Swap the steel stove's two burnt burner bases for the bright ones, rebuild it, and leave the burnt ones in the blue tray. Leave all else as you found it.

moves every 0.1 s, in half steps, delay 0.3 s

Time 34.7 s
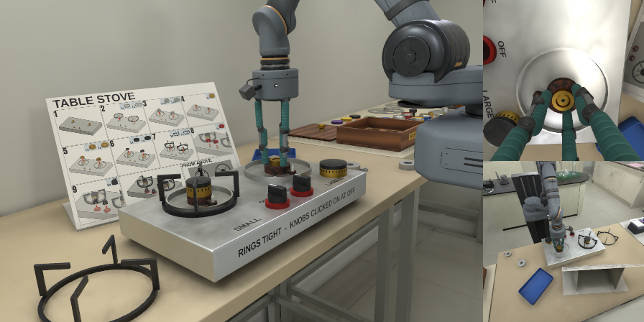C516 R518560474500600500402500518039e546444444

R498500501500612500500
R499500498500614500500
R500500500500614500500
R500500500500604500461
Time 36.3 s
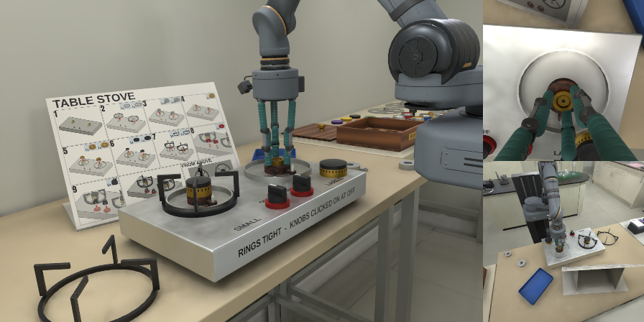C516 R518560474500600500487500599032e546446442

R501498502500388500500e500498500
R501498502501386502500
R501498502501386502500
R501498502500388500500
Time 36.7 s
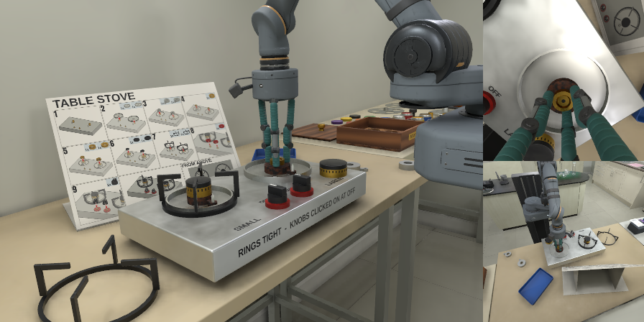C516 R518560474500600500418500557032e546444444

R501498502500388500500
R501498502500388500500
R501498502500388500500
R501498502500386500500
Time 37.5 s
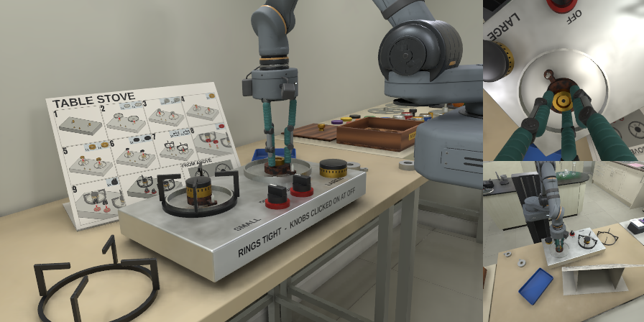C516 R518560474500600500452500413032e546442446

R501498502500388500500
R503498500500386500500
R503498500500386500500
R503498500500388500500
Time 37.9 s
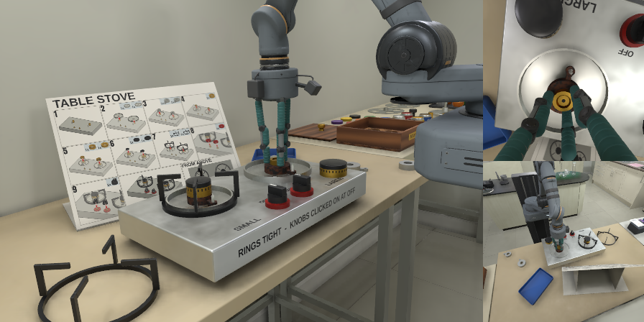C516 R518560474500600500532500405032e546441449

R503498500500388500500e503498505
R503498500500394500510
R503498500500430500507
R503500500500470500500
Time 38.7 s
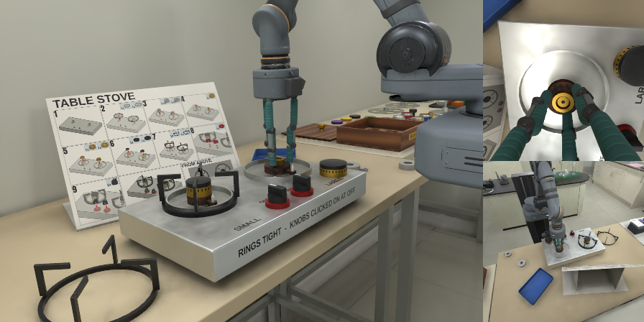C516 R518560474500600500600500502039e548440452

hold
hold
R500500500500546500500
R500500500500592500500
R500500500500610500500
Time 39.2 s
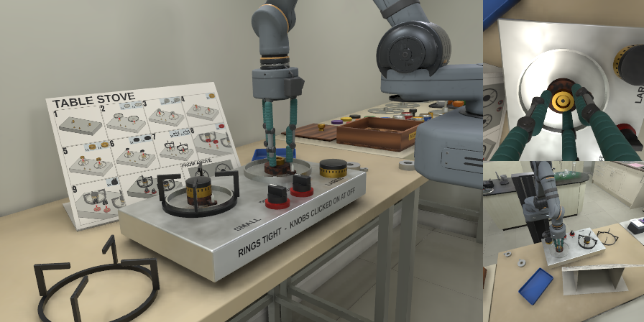C516 R518560474500600500600500503039e548440452

R500500500500610500500
R500500500500612500500
R500500500500614500500
R500500500500612500500
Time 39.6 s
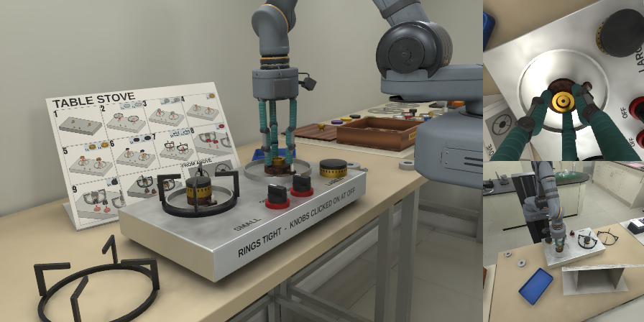C516 R518560474500600500587500451039e547440451

R500500500500612500500
R500500500500612500500
R500500500500612500500
R500500500500612500500e497508485
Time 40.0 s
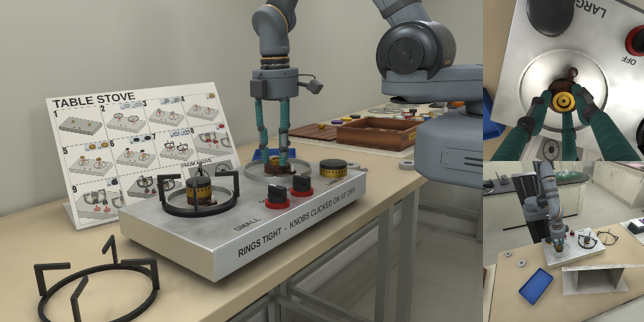C516 R518560474500600500523500403039e547441449

R500500500500612500500
R500500500502612499500
R500500500502612499500
R498500501500612500500
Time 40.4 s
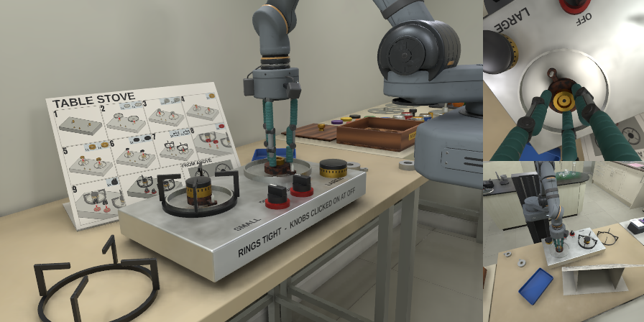C516 R518560474500600500443500418039e546442446

R498500501500612500500
R500500500500612500500
R502500499500614500500
R500500500500612500500
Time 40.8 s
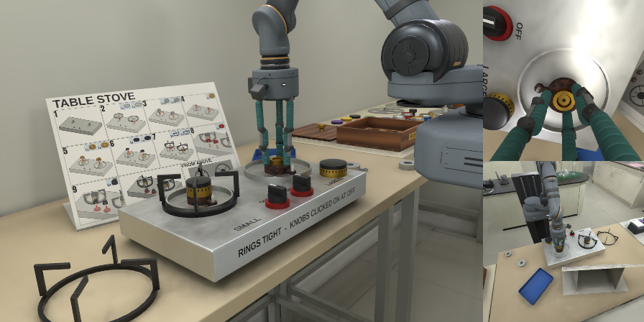C516 R518560474500600500401500487039e546443444

R500500500500612500500
R500500500500612500500
R500500500500612500500
R500500500500612500500
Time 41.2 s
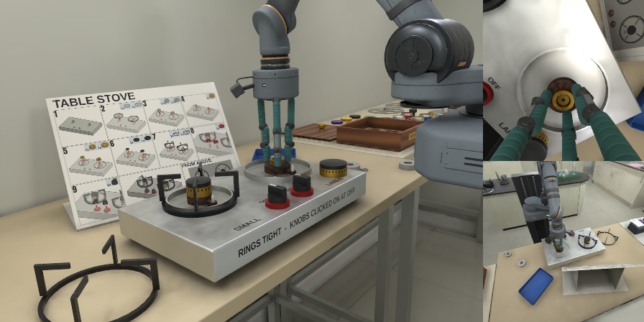C516 R518560474500600500424500564039e546444443

R497500500500606500461
R500500500500570500500
R500500500500532500500
hold
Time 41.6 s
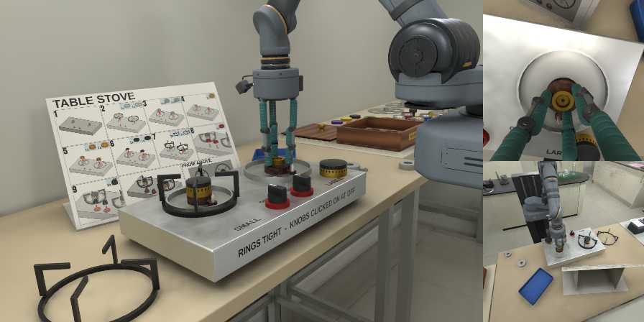C516 R518560474500600500496500600039e546445442

hold
hold
hold
R500500500502454499500
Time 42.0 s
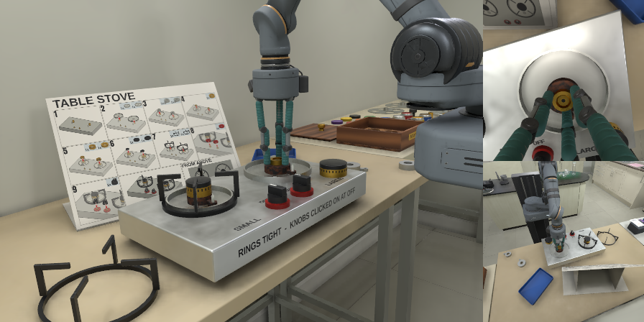C516 R518560474499600500529500596032e546446441

R500500500502408499500
R501500502500390500500
R501500502500388500500e500502503
R501500502502386499500
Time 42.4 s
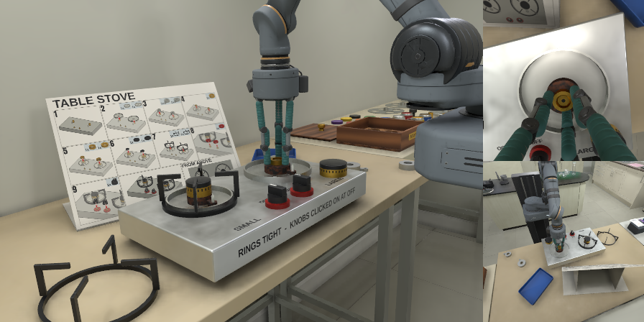C516 R518560474500600500517500599032e546446441

R500500500502388499500
R501500502500388500500
R501500502500386500500
R501500502500386500500
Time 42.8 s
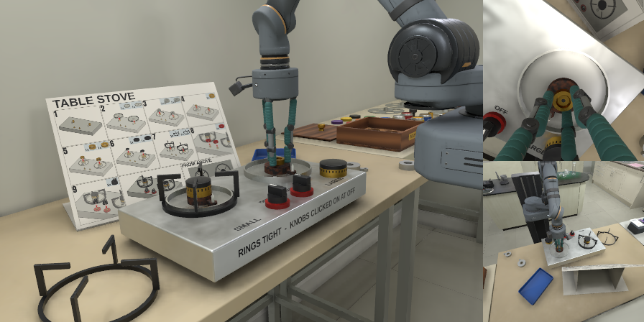C516 R518560474500600500439500579032e546445442

R501500502500388500500
R501500502500388500500
R501500502501388502500
R501500502501388502500
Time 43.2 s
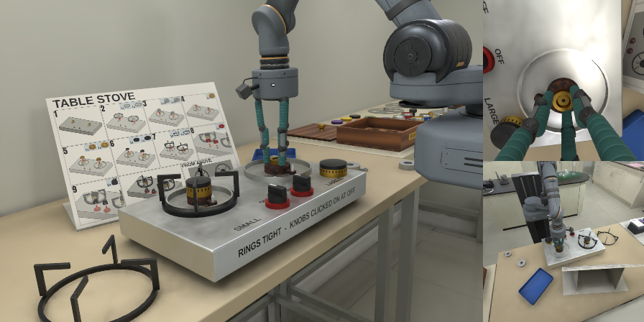C516 R518560474500600500400500508031e546444444

R501500502500386500500
R501500502500386500500
R501500502500388500500
R501500502500388500500
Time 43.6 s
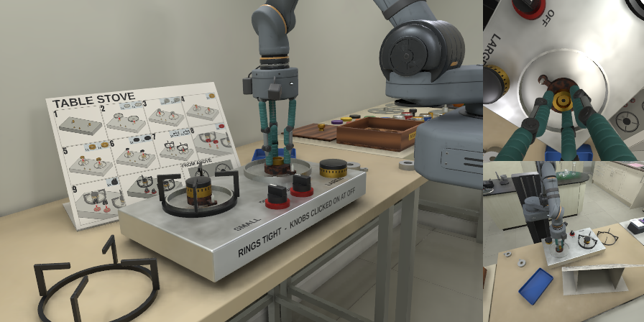C516 R518560474500600500427500432032e546443446

R501500502500388500500
R503500500500386500500
R503500500500386500500
R503500500500388500500
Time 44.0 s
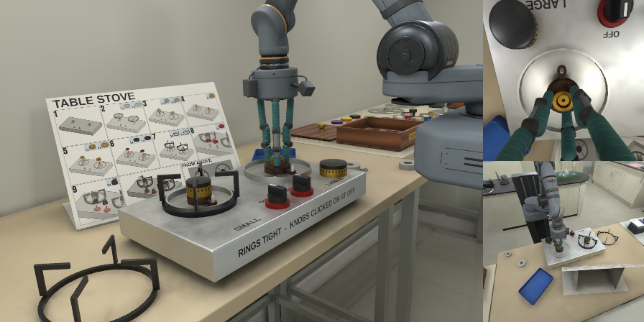C516 R518560474500600500501500400031e546441448

R503500500500388500500e503498505
R503500500500388500500
R503500500500394500510
R503500500498430501508
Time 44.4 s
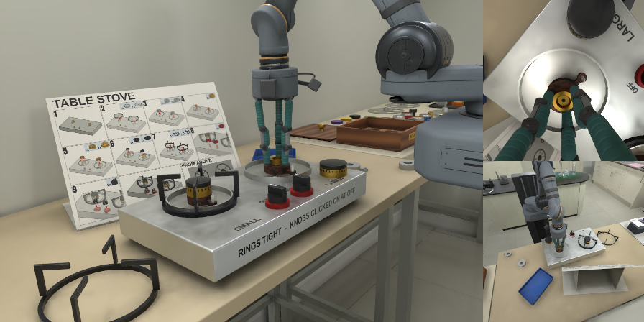C516 R518560474500600500575500434031e547441450

R503500500500468500500
hold
hold
hold
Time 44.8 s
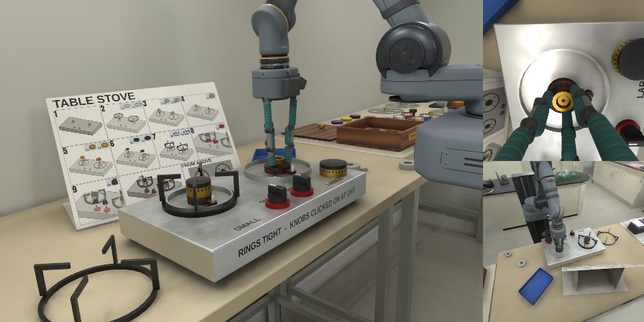C516 R518560474500600500600500499036e548440452

hold
hold
hold
R500500500500546500500
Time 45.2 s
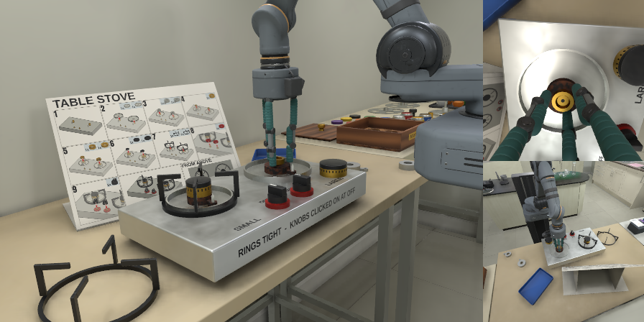C516 R518560474500600500600500503040e548440452

R500500500500592500500
R499500498500610500500
R499500498500612500500
R500500500500612500500
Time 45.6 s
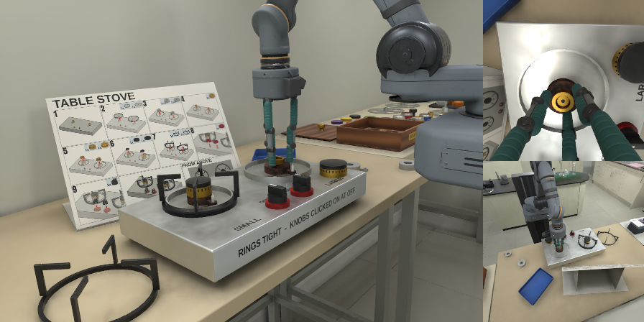C516 R518560474500600500600500490040e548440451

R500500503500612500500
R498500501500612500500
R500500500500612500500
R500500500500612500500e497506482
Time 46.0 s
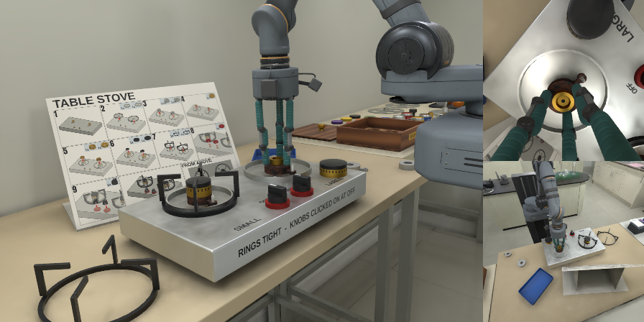C516 R518560474500600500560500420040e547441449

R500500500500612500500
R500500497500612500500
R500500500500612500500
R500500503500612500500
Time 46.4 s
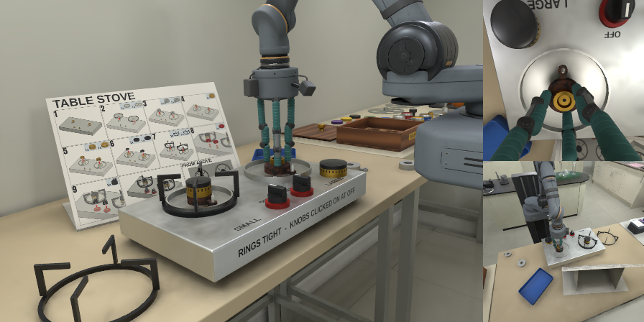C516 R518560474500600500481500402040e547442447

R500500500502612499500
R500500497502612499500
R500498500500612500500
R500498500500612500500
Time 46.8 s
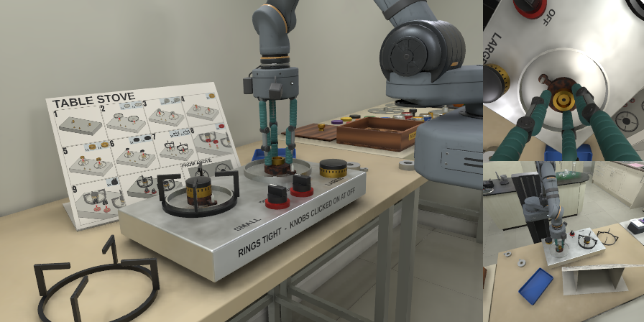C516 R518560474500600500415500448040e546443445

R498500501500612500500
R500502500500612500500
R500500500500612500500
R500500500500612500500
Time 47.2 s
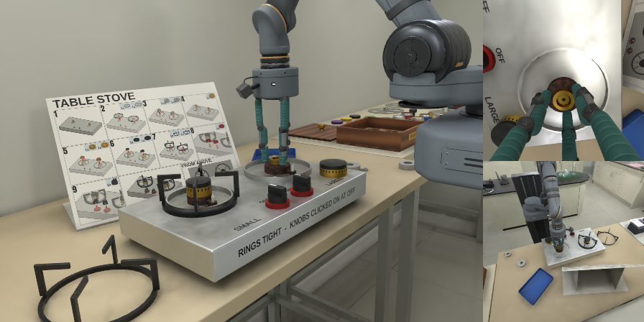C516 R518559474500600500404500528040e546444443

R500500500500614500500
R500500500500614500500
R499500498500604500461
R500500500500568500500
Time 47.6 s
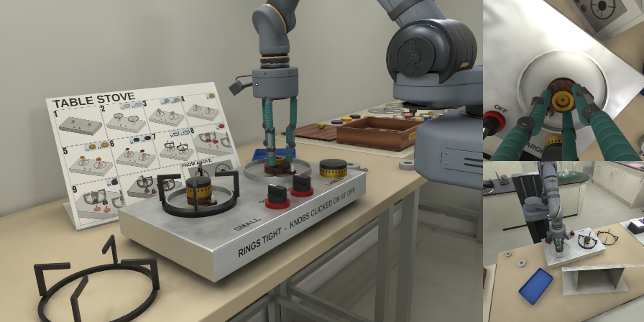C516 R518560474500600500456500590040e546445442

R500500500502532499500
hold
hold
hold
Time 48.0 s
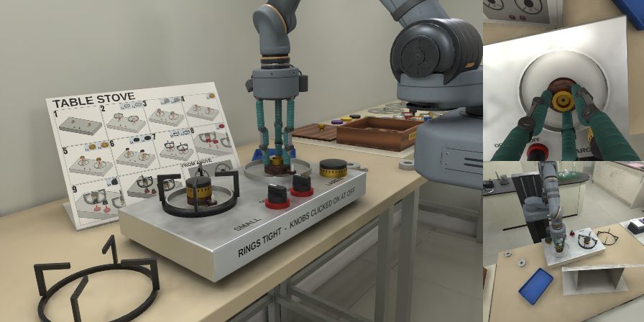C516 R518560474500600500525500597035e546446441

hold
hold
R500500500500454500500
R501500502500408500500
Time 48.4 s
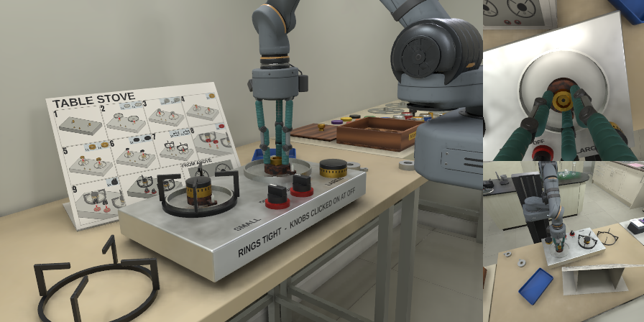C516 R518560474500600500529500596033e546446441

R501500502500390500500
R501500502500388500500
R500500500500388500500
R500500500500388500500e500498500
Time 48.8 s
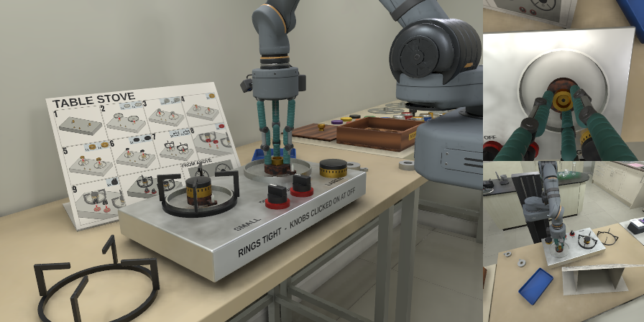C516 R518560474500600500497500600033e546445441

R501500502500388500500
R501500502500386500500
R501500502500386500500
R501500502500388500500
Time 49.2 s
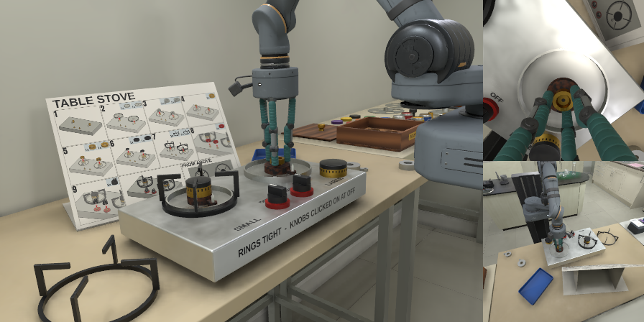C516 R518560474500600500424500565033e546444442

R501500502500388500500
R501500502500388500500
R501500502500388500500
R501500502500386500500
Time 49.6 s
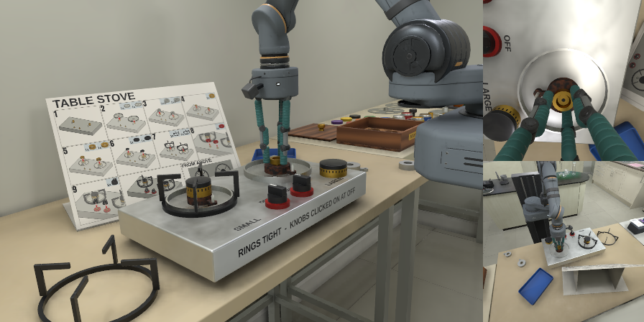C516 R518559474500600500401500487032e546443444

R501500502500386500500
R501500502500388500500
R503500500500388500500
R503500500500388500500
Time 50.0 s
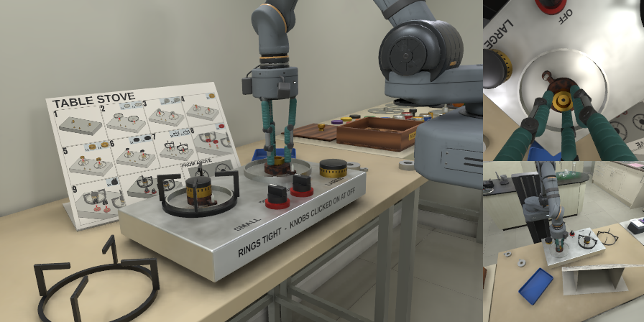C516 R518559474500600500443500418032e546442446

R503498500500388500500
R503498500500386500500
R503498500500386500500e503498505
R503496500500388500500
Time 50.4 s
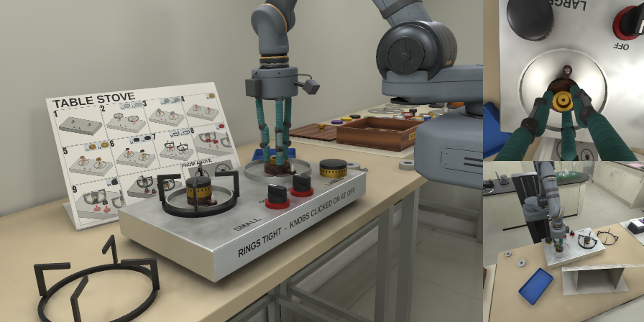C516 R518559474500600500522500402032e547441448

R503496500500388500500
R501496502500392500500
R501498502500418500500
R500498500500450500500
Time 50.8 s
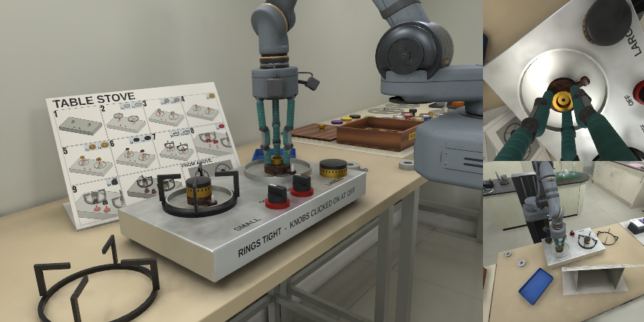C516 R518559474500600500587500451032e548440450

R502498499500476500500
hold
hold
R500490500
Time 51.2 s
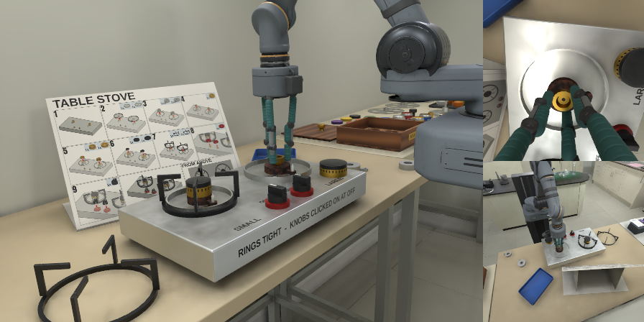C516 R518559474500600500600500510032e549440451

R500480500
R500472500
R497470500500502500500
R478474493500512500500
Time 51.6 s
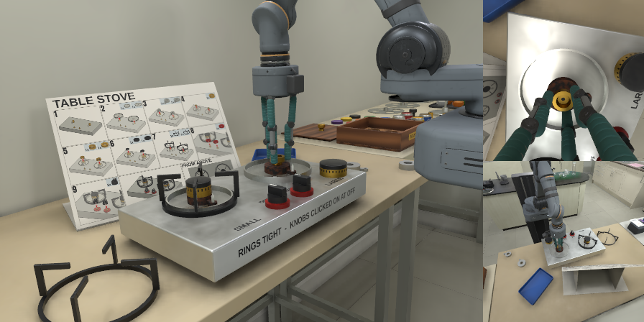C516 R518558474500600500599500513032e550439451

R454482486500526500500
R428500477499548498500
R409518471500566500500
R401528469500574500500
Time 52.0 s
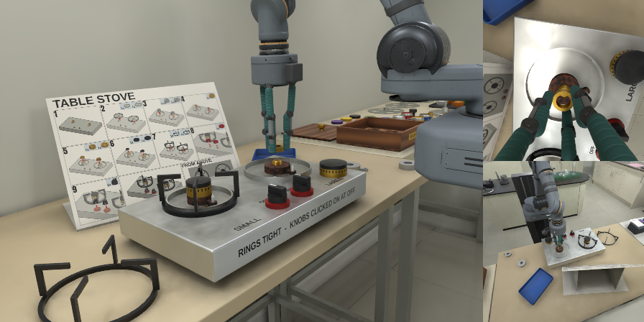C516 R516552474500600500600500509032e552438449

R406532470501574502500
R428538477500564503500
R454542486501550504500
R478538496501528504500
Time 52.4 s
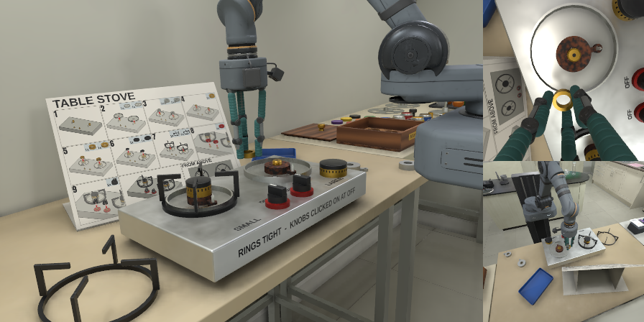C516 R499554468502600500594499466032e539444446

R496528501
R502518499
R502512499500500500510
R500506500500500500509
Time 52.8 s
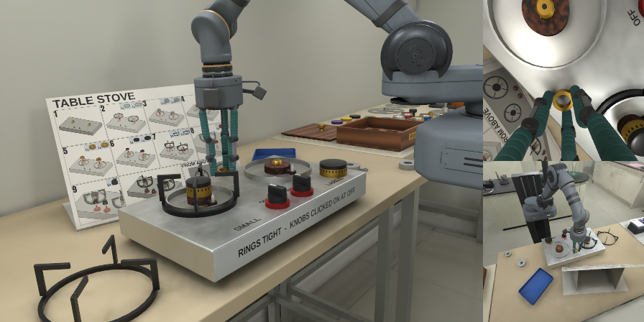C516 R487563465501600500576500435032e528451445

hold
hold
hold
hold
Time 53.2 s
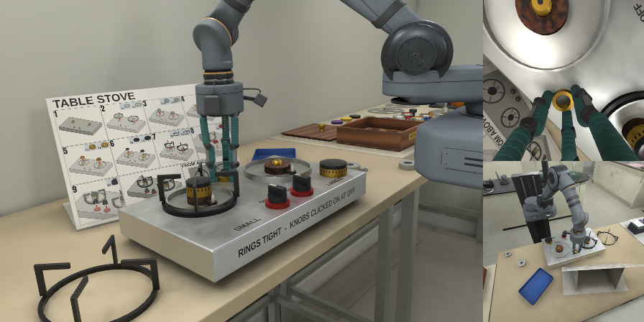C516 R488565465500600500575500434038e527452446

R501488502
R501472502500502500540
R500448500500508500500
R506430501500520500500
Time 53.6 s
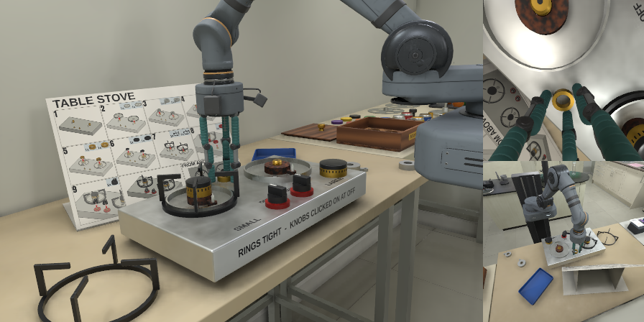C516 R488565465500600500575500434041e528452446

R522430507500536500500e539470483
R545446515499550498500e544470486
R573476520499556498500
R591504529499558498500
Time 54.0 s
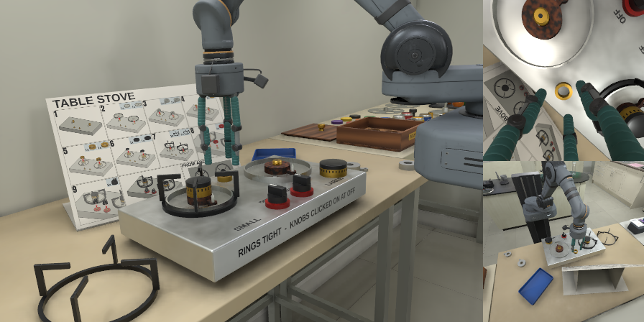C516 R489553465499600500568501427060e532448444

R599520533499558498500
R592522531500556497500
R568524521500546497500
R542522512502536499500
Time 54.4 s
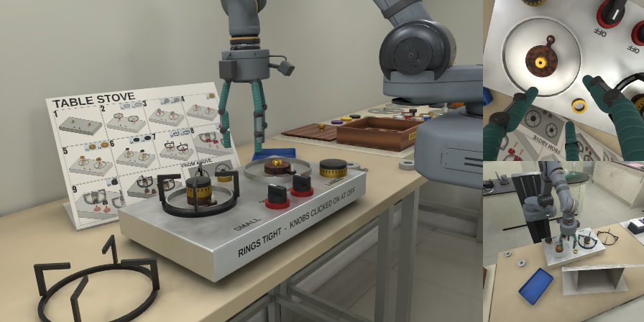C516 R505550470499600500532500405081e543442442

R521514505502520499500
R507504503
R501500502499500498500
hold
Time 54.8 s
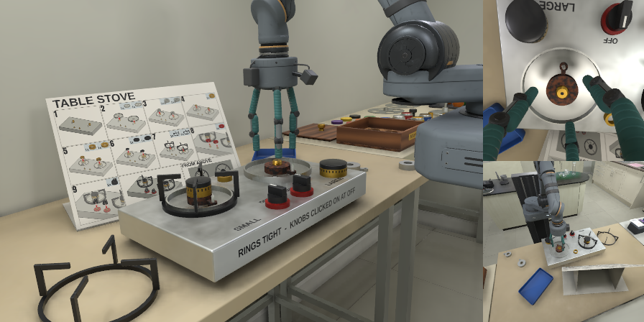C516 R518554474499600500501500400081e549440445

hold
R499516498500502500491
R499532498
R499538498500502500500
